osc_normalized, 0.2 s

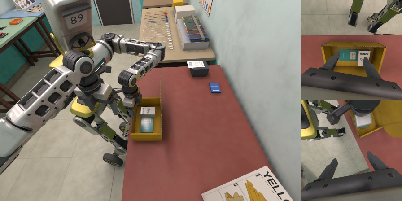R 262 -218 302, 0 0 -100, 100 8 0, 89. L 309 -79 136, 0 0 -100, -8 100 0, 71. Base. Camera 564 -457 731, -25 59 -77, 95 32 -7

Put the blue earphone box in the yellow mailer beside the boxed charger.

[0.000, 0.000, 0.000, 0.000, 0.000, 0.000, -0.63, 0.002, 0.067, 0.012, 0.002, -0.016, 0.007, -0.30, 0.000, 0.000, 0.000]
